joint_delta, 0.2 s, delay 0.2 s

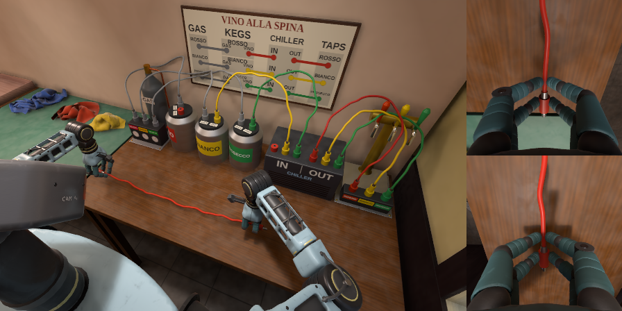R joints 53 39 -62 101 62 -97 52, 467 -157 53, 1 0 -100, 100 2 1, 4, tips 18 -11 129, 19 9 130, -19 13 131, -19 -14 131. L joints 37 69 -38 79 74 -87 2, 463 503 53, 0 0 -100, -100 -1 0, 3, tips 19 11 128, 19 -9 127, -19 -13 129, -19 13 129. Torso joints 686. Base. Camera 48 -255 806, 66 27 -70, 37 -93 -1

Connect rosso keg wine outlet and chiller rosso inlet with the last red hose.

R510499507505510484503496t500520489i500468479m500465477r500536477 L510504505504503483500497t500483491i500526483m500531482r500468480 B500500500
